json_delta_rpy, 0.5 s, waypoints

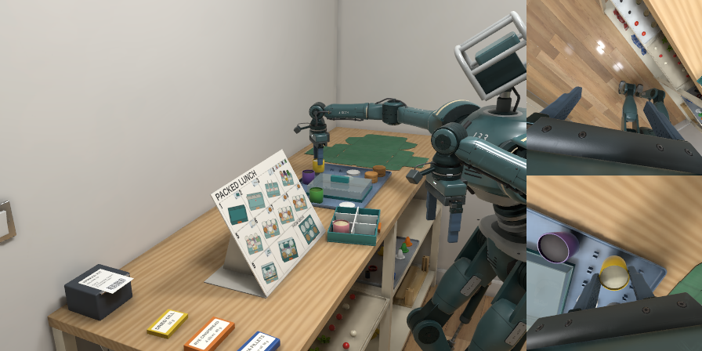R 424 -665 69, -1 -1 -100, 7 -100 1, 49. L 337 327 220, 0 0 -100, 0 -100 0, 110. Base. Camera 841 1389 751, -8 -94 -34, -99 10 -3

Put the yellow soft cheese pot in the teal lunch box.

{"right": {"position": {"x": -4.8, "y": 57.3, "z": 67.7}, "rotation": {"roll": 0.0, "pitch": -0.1, "yaw": 0.0}, "grip": 0.41}, "left": {"position": {"x": -0.1, "y": 0.2, "z": 0.0}, "rotation": {"roll": 0.2, "pitch": 0.1, "yaw": 0.0}}, "base": {"forward": 0.4, "left": 0.2, "turn_left": 0.0}}
